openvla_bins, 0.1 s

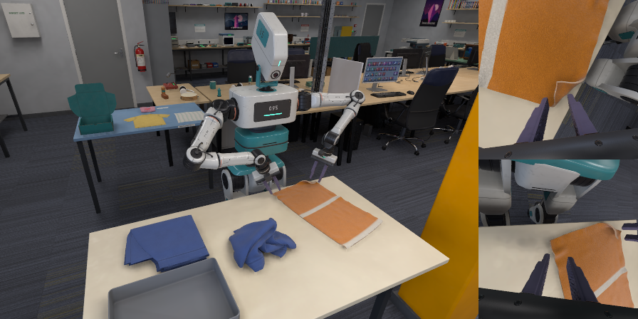R 186 157 1471, 39 65 65, 90 -43 -10, 36. L 438 106 1609, -19 84 50, -84 -40 35, 40. Base. Camera 1635, 1 -89 -46

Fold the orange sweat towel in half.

129 125 122 125 129 131 80 134 126 122 128 121 123 86 128 128 128
